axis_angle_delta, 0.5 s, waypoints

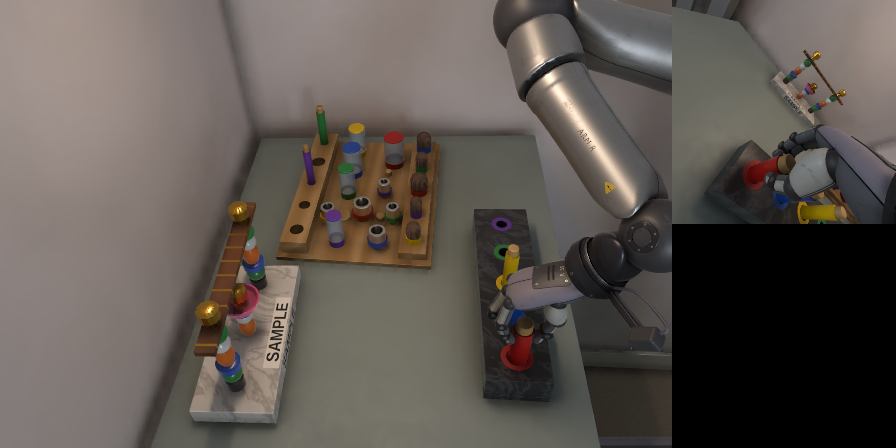R 353 4 99, 2 -3 -100, 97 -22 3, 17, tips 12 25 104, 21 54 105, 6 55 105, -8 36 47. Base. Camera 498 424 687, 10 -72 -68, -99 -5 -10

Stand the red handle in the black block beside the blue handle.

rotation: 0.99 0.10 -0.05 0.4; gripper: 2.0; thumb: 0.0 -0.2 0.0; index: 0.0 0.2 0.0; middle: 0.0 0.2 0.0; ring: 0.0 0.0 0.0
base: 0.0 0.1 0.0
